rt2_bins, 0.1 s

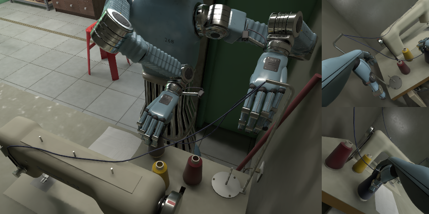R 400 129 82, 24 -5 -97, 97 -5 24, 45, tips 16 57 127, 25 117 127, 6 120 127, -11 114 122, -28 116 106. L 338 380 260, 0 0 -100, -100 0 0, 108, tips 16 -23 126, 25 -155 127, 6 -155 127, -11 -156 122, -28 -156 103. Camera 861 355 701, -67 -31 -68, -43 90 1

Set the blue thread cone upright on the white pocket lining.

0 132 116 136 128 128 124 183 128 128 128 128 128 128 128 128 128 128 127 128 128 128 128 128 128 128 128 128 128 0 128 128 128 128 128 128 128 128 128 128 128 128 128 128 128
